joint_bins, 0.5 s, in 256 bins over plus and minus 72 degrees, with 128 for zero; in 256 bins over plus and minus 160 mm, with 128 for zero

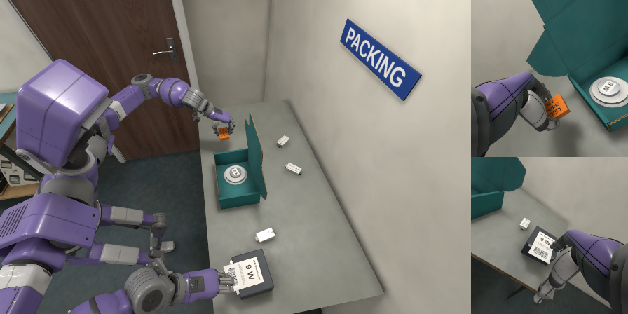R joints 52 104 -27 133 69 -48 49, 433 -332 140, 2 2 -100, 100 3 3, 96, tips 15 -12 123, 21 106 124, 4 106 125, -13 107 122. L joints 107 67 -71 114 60 -72 49, 549 269 136, 0 0 -100, -100 -1 0, 38, tips 15 -19 124, 21 -72 126, 4 -72 126, -12 -72 122. Torso joints 361. Base. Camera 521 -446 848, 7 62 -78, 99 -15 -4

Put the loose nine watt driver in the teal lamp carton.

160 100 108 111 140 116 87 255 128 128 128 128 128 128 128 128 128 128 128 128 128 128 128 128 128 128 128 63 128 128 128 128 128 128 128 128 128 128 128 128 129 128 128 128
